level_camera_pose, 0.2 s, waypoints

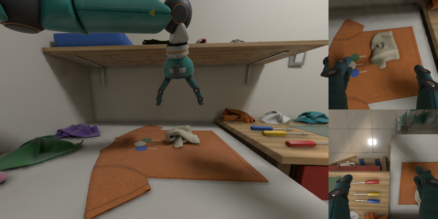R 365 -43 188, 1 100 1, -100 1 1, 126, tips 0 -75 146, 12 74 147, -12 74 147. L 53 27 394, 11 88 47, 97 0 -23, 126, tips 0 75 145, 12 -74 147, -12 -74 147. Base. Head 0 9. Camera 974, 0 15 99, 100 0 0
R591489297501600501400501501126t500500500i500500500m500500500 L513507349511588547597500477126t500500500i500500500m500500500 B500500500 E500500

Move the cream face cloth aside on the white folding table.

R591489297501600500400501500126 L513522357510592538597500475126
